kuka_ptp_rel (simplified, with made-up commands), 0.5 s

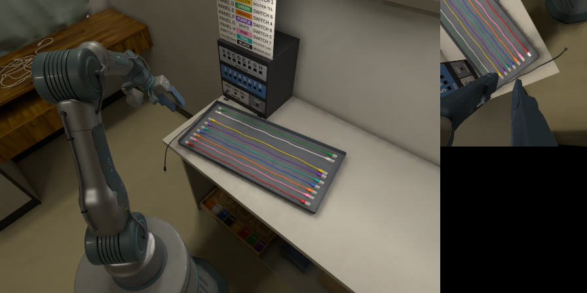R joints -48 23 104 -32 50 27, 476 338 938, 38 -19 -91, -57 72 -39, 30. Torso joints 73. Base. Camera 61 -424 1681, 40 50 -77, 70 -71 -9

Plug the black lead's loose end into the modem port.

PTP_REL {A1 -12.96, A2 -0.34, A3 13.47, A4 -15.28, A5 1.16, A6 -4.34}
